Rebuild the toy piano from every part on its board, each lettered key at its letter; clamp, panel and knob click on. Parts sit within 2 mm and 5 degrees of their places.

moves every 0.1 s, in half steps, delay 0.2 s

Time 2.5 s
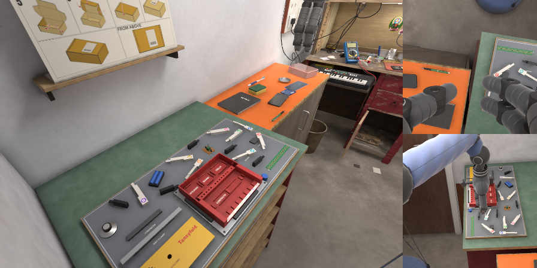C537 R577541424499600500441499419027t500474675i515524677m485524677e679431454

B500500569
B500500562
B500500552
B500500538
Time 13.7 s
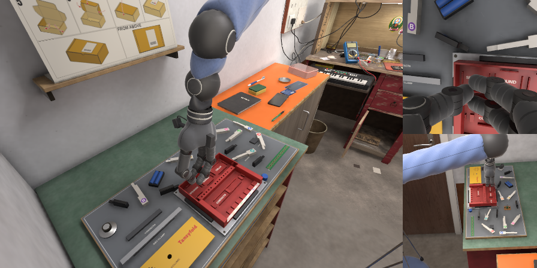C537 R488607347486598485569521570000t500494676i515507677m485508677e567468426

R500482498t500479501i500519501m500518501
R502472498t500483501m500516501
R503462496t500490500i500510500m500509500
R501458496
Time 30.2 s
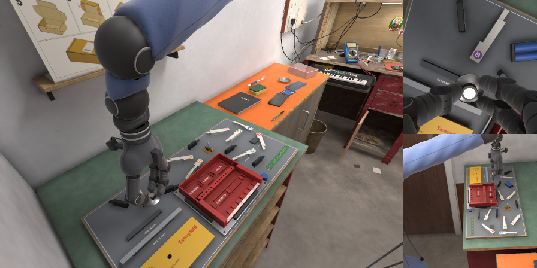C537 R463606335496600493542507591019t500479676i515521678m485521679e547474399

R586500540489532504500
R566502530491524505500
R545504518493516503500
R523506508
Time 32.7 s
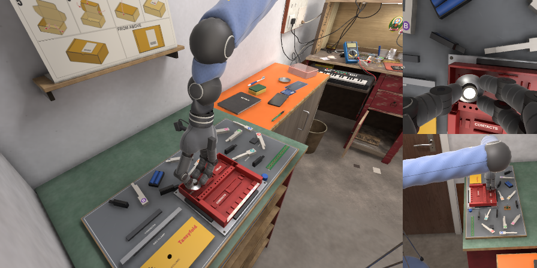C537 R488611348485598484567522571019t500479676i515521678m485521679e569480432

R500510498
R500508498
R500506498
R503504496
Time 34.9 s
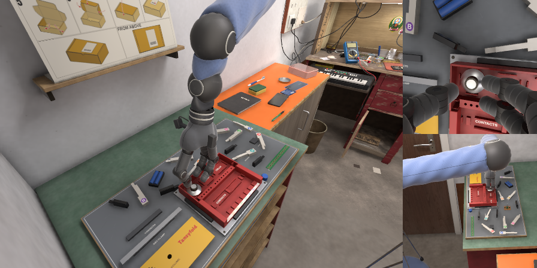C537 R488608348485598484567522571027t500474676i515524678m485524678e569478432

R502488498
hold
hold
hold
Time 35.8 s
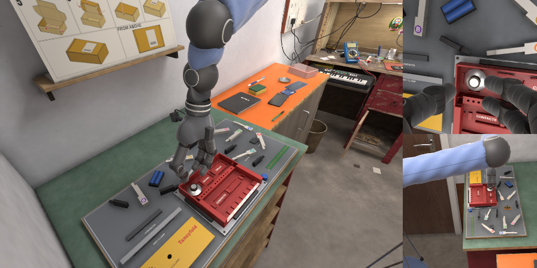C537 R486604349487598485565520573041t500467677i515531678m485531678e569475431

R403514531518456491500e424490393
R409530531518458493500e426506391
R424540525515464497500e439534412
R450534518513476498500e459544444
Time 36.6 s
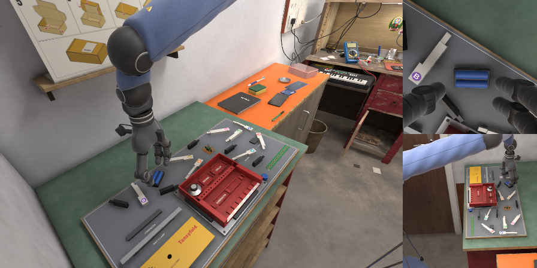C537 R457613360500600499526501597063t500456677i515543678m485542678e548478402

hold
hold
hold
hold
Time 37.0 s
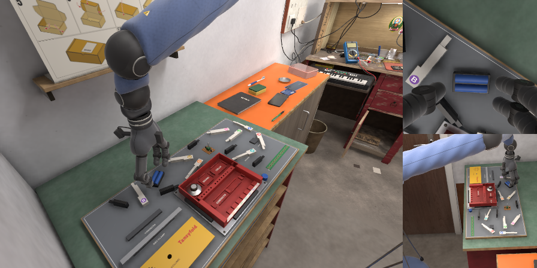C537 R457614360500600500524500597063t500456677i515543678m485542678e547479401

R500498498
hold
R500502500500498500500
R498506502
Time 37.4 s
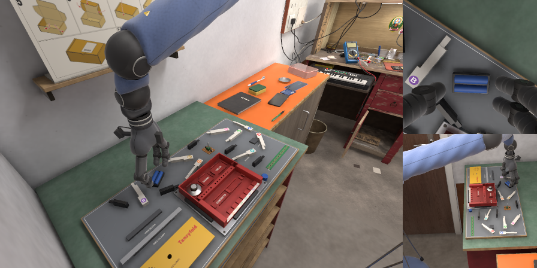C537 R457614360500600500524500597063t500456677i515543678m485542678e547479401

R500508500500498500500
R500508498
R503508496
R503508496
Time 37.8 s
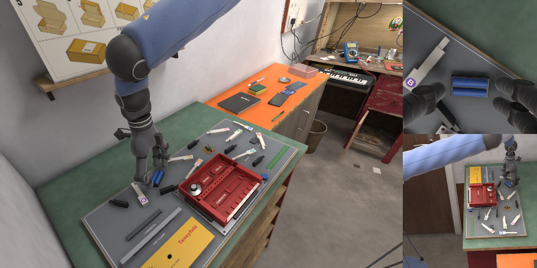C537 R456616361500600500523500597063t500456677i515543678m485542678e547480400

R502508498
R500510498
R501510496
R503510496
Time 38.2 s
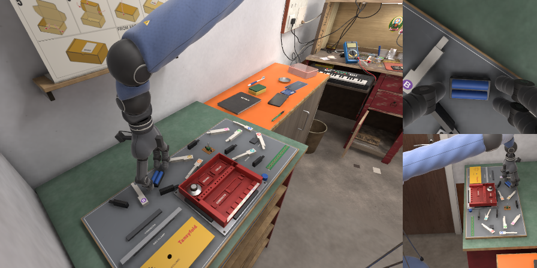C537 R456618361500600500523500597063t500456677i515543678m485542678e546482400

R502506498
R502496498
hold
hold
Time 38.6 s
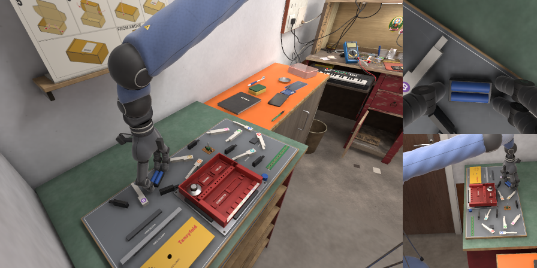C537 R456620361500600500523500597063t500456677i515542678m485542678e546483400

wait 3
Rt500503500i500498500m500498500
Rt500505500i500495500m500495500
Rt500506500
Rt500506500i500495500m500495500
Rt500501500i500495500m500500501
Rt500503499i500499500m500499500
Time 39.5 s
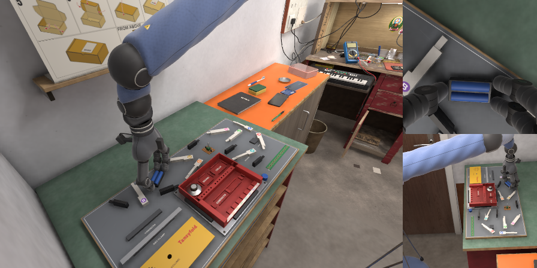C537 R456620361500600500523500597056t500460677i515539678m485539678e546483400

Rt500507498i500496499m500495499
Rt500511497i500494498m500492498
Ri500492498m500492498
R504488499t500511498
R509476497500502500500m500492499
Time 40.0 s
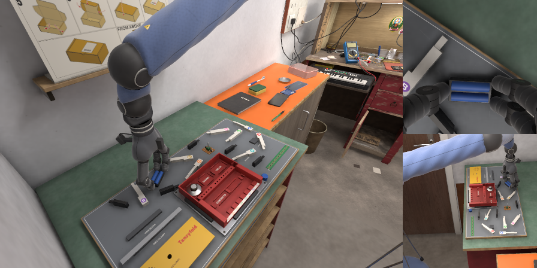C537 R456620361500600500523500597053t500462676i515538678m485538678e546483400

R524454500500508500500
R546438502500516500500t500510498i500492499
R572440505500524500500
R595454505500530500500
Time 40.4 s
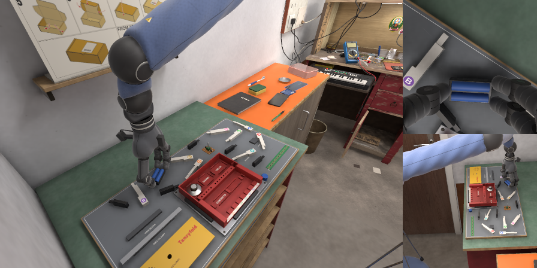C537 R458616361500600500525500597053t500463677i515538678m485538678e548480403

R610476508500534500500
R621490507498538500500
R617500505498538498500e554504571
R603502504498534498500
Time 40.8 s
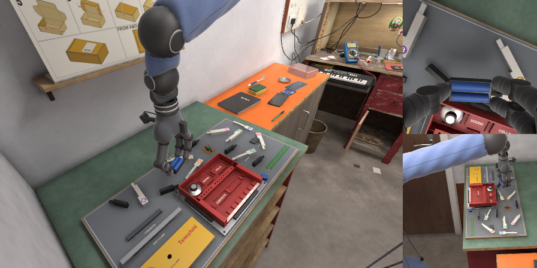C537 R477606362499600500545501590053t500463677i515538678m485538678e559473418

R579512502500526498500
R557522502500518498500
R533524500500510498500
R514518499
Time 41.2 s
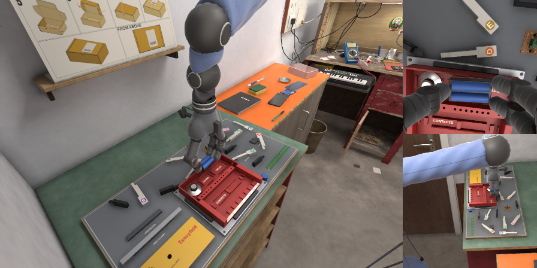C537 R498607363498600499565502576053t500463677i515538678m485538678e570474431

R504508499
R502502498
hold
R502498498
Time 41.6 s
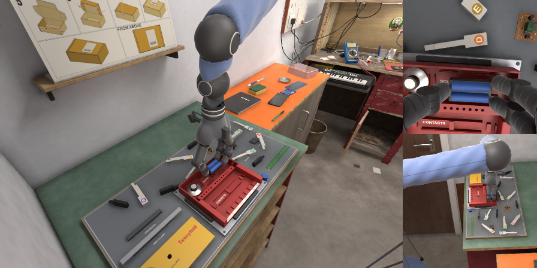C537 R502612364499600499568501573053t500463677i515538678m485538678e571477433

hold
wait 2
R501498496500500498500
R500500498503500496500
R498504498503500496500
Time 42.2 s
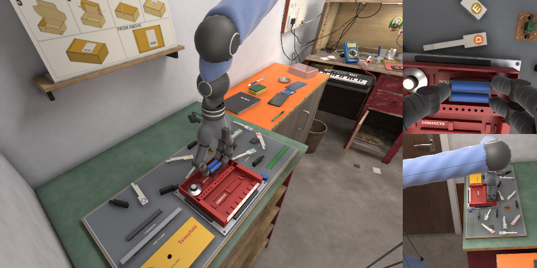C537 R502612364499600499568501573053t500463677i515538678m485538678e571477433

R501506496
R501508496
R502508498
R502508498
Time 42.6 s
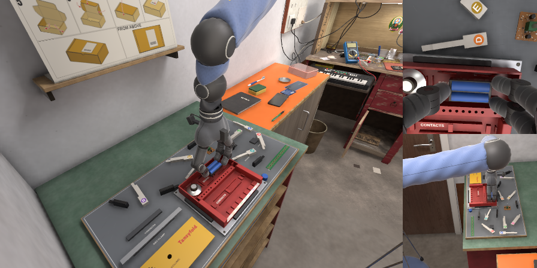C537 R502613364501600500568499573053t500463677i515538678m485538678e569478432

R500506498
R500504498
R501502496
hold
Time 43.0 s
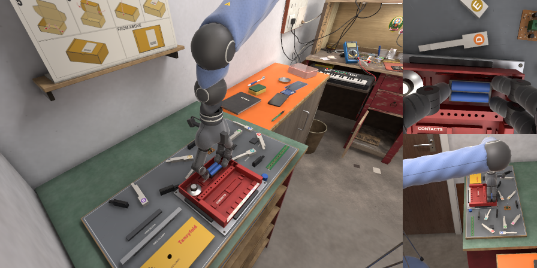C537 R502616364501600500568499573053t500463677i515538678m485538678e569479432

R502496498
hold
hold
hold
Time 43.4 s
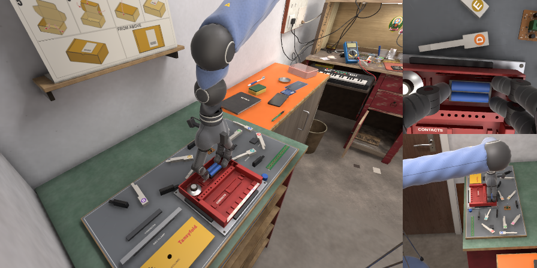C537 R502616364501600500568499573053t500463677i515538678m485538678e568480432

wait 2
Rt500509498i500493499m500492498
Rt500504499i500497499m500496499
Rt500499500i500501500m500501500
Rt500498500i500502500m500502500
Rt500498500i500502500m500503500
Rm500502500
Rm500501500
R501496496507500495500t500499500
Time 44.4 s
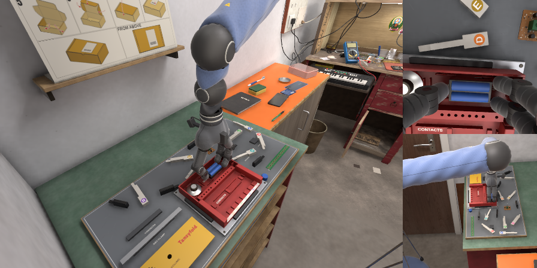C537 R502616364501600500568499573057t500460677i515540678m485540678e569480432

R499492496512500488500m500499500
R495486491519500483500t500499500
R495484491526500478500
R497484491529498475500e425474383
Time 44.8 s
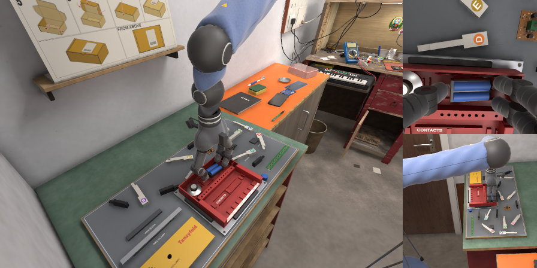C537 R502615364505600504568493573059t500459677i515540678m485541678e565479427

R499484496527498474500e432476382
R502486500522500482500
R507490505514500488500
R514494511509500495500
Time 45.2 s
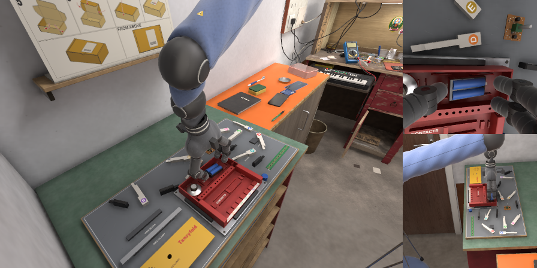C537 R501613363521595522564470570059t500459676i515540678m485540678e552473407

R516496513504500499500
R514498513
R512498510
R511498506
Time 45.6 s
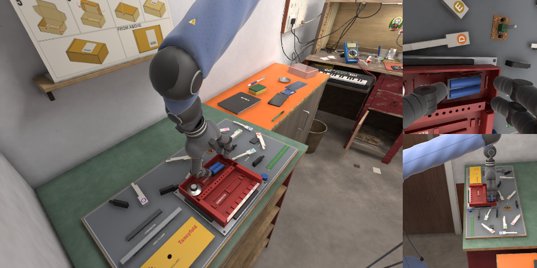C537 R504612366526592528563462568059t500459677i515540678m485540678e549473402

R509498506
hold
R502496500
R500492498498500502500
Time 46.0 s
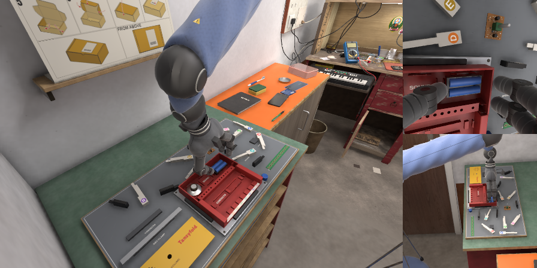C537 R506612368526592528563462568059t500459677i515540678m485540678e550472404

R502488498493500507500
R504482499485500514500
R506476501478500518500
R506472503476500522500
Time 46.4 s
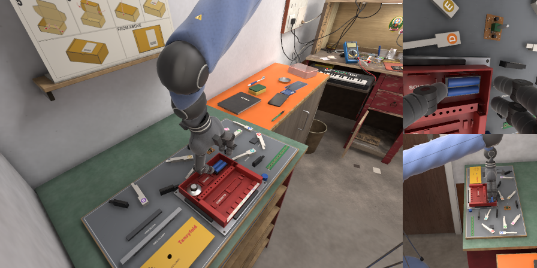C537 R506611368524593526564464568059t500459677i515540678m485540678e552472407

R508472503473500524500
R506476501476500522500
R504484501479500517500
R502492498486500510500
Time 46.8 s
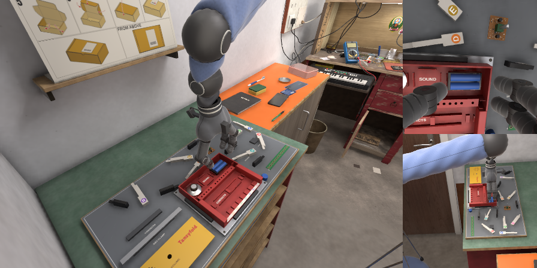C537 R506606369510599511567486573059t500459677i515540678m485540678e566469426

hold
R501496496
hold
hold
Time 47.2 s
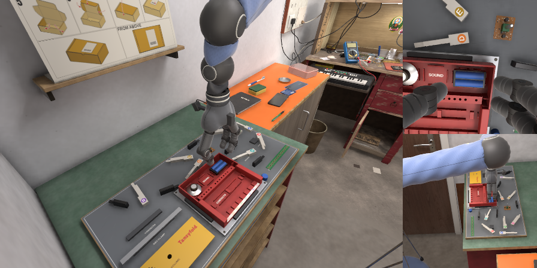C537 R506605368501600501568499574059t500459677i515540678m485540678e575471435

hold
R510498500500508500500t500506500i500494500m500494500e505500505
R522498502500518500500t500512500i500488500m500488500
R544496506500536500500t500512500i500488500m500488500
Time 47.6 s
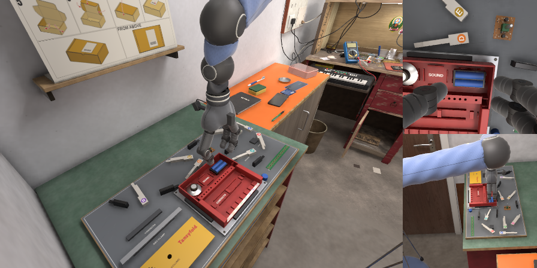C537 R507604369501600500568499574059t500459677i515540678m485540678e575471436

R565496510500552500500t500512500i500488500m500488500
R586498517502570500500t500512500i500488500m500488500
R602498520502584500500t500512500i500488500m500488500e565522558
R608498519500590500500t500501500i500499500m500499500e575516560
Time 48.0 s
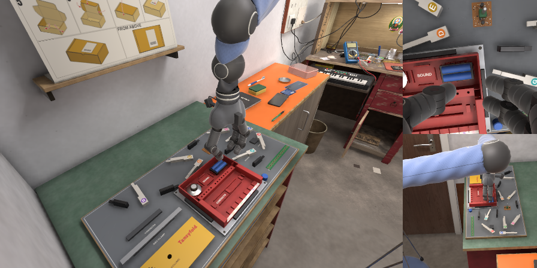C537 R515604370501600500584499555033t500472677i515528678m485527678e581472441

R610498520500592500500t500506498i500495499m500495499e579516559
R610504522500592500500t500504500i500495500m500495500
R606512521500590498500i500495500m500495500
R595530517500578498500t500499500i500499500m500499500
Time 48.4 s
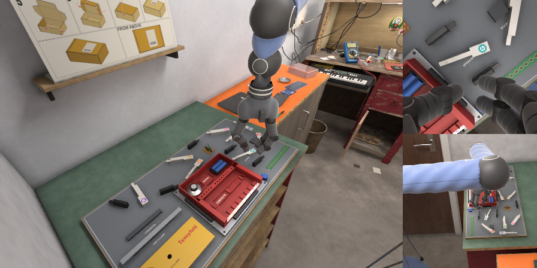C537 R537605375500600499600500494016t500481676i515519678m485519678e596475454

R577544514502564498500t500508497i500494498m500493498e543536530
R552538507502544498500t500501500i500498500m500499500
R528522503500524498500t500503499i500498499m500497499
R514510499500512498500t500497502i500501501m500502501
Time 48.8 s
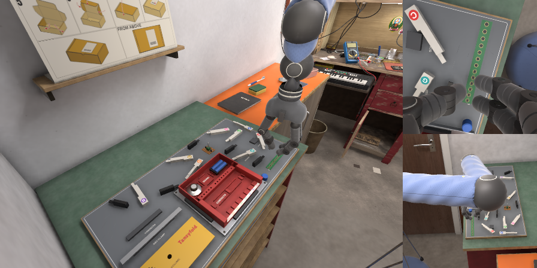C537 R557611379499600500580501440005t500486675i515514677m485513678e609483462

R508506499i500501501
R504500499500502500500
R502498498
hold
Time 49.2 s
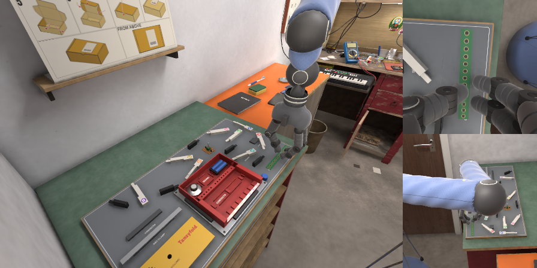C537 R561615380500600500572500431004t500486676i515513678m485512678e611485464

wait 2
R502498500
R501500504
R501502506500498500500
R499504508
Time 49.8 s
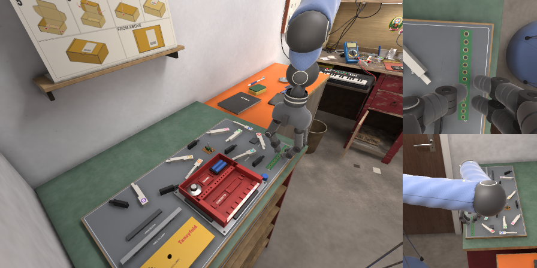C537 R561615380500600500572500431005t500485677i515514678m485513678e612485464

R499504508
R501506504
R502508498
R503508496
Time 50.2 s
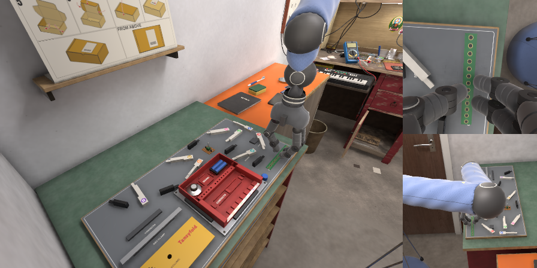C537 R561616382500600500573500431005t500485677i515513678m485513678e613486465

R501508496
R500508498
R500510498
R502510498
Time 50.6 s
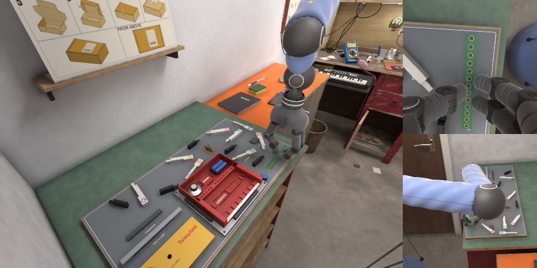C537 R561618382500600500573500431005t500485677i515513678m485513678e613488465

R502508498
R502498498
Rt500499500
Rt500499500
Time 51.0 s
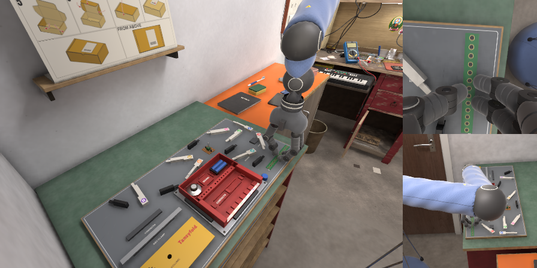C537 R561620382500600500573500431005t500486676i515513678m485513678e612489465

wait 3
Rt500501500i500498500m500498500
Rt500504500i500495500m500495500
Ri500495500m500495500
Rt500505500i500495500m500495500
R501496496t500501500i500499500m500499500
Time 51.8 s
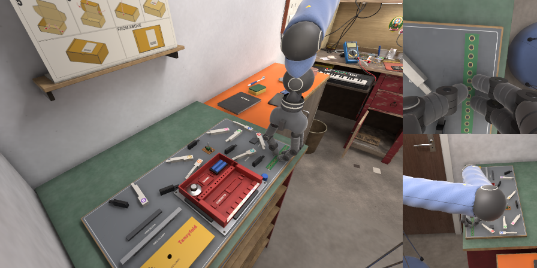C537 R561620382500600500573500431001t500487677i515511678m485510678e613489465

R499490496t500504498i500497498m500497498
R497478493t500507497i500494498m500494498
R484458485t500508497i500493498m500493498
R468440472
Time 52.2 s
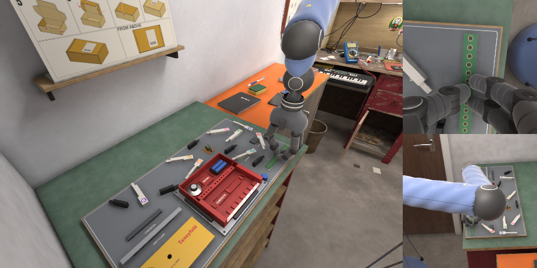C537 R561619382500600500573500431000t500489676i515508678m485508678e612489465

R449444456m500493497
R431458443i500494497e430470459
R415476432500500500500e411478443
R406488422e404486436
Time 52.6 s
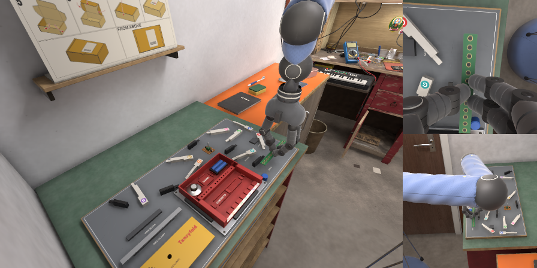C537 R552609376500600500573500431000t500489677i515507679m485507679e607483461

R405496420e404498432
R404498422e411502431
R410498425e419506433
R415498430499500504500e430506437
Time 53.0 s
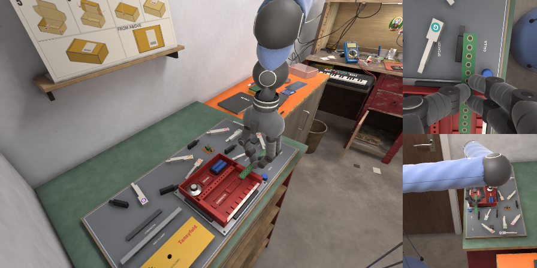C537 R532607360500600499572499431000t500489677i515507678m485507678e586479447

R433504443
R449510456
R468510472
R484506485
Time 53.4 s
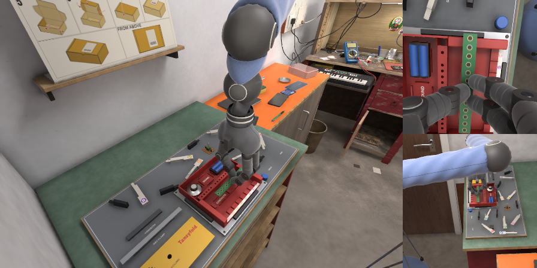C537 R516608347500600499573500431000t500489677i515507678m485507678e570480433

R497504495
R500502498
hold
hold
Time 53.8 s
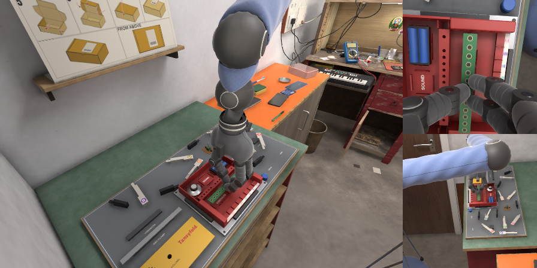C537 R512610345499600499573500431000t500489677i515507678m485507678e566482429

R503498496
hold
hold
hold
R503500496502500500500
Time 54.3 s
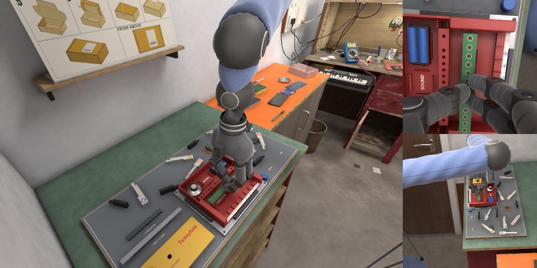C537 R512610345499600499573500431000t500489677i515507678m485507678e566482429

R505502495504498501500
R505506495
R503508496
R500510498
R500508498
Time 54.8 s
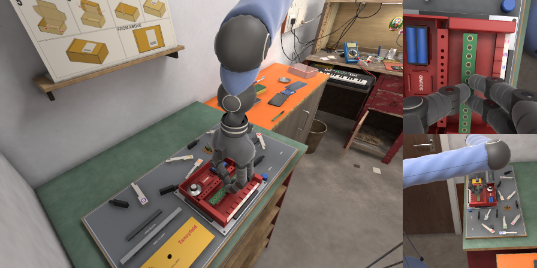C537 R513611344499600501573501432000t500489677i515507678m485507678e565482428

R500508498
R503508496
R503508496
R500508498
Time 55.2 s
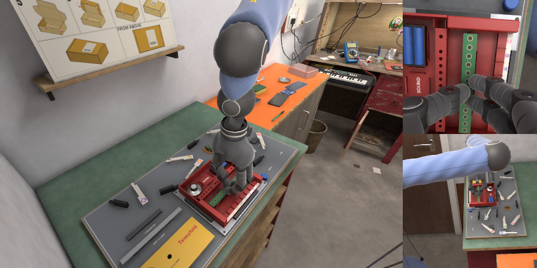C537 R512613344499600501573501432000t500489677i515507678m485507678e564484428

R500508498
R502506498
R502502498
hold
